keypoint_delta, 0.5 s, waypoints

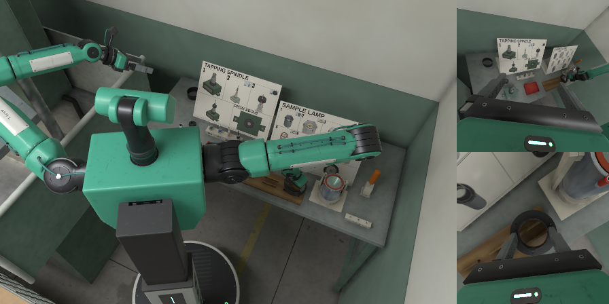R 290 1391 838, 21 96 19, 66 0 -75, 67. L -333 937 1099, 76 58 31, 53 -27 -80, 110. Base. Camera 2283, -1 81 59, 100 1 0

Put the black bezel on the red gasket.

R537387501530501489487500483 L499500499500500501500500501 B500500500
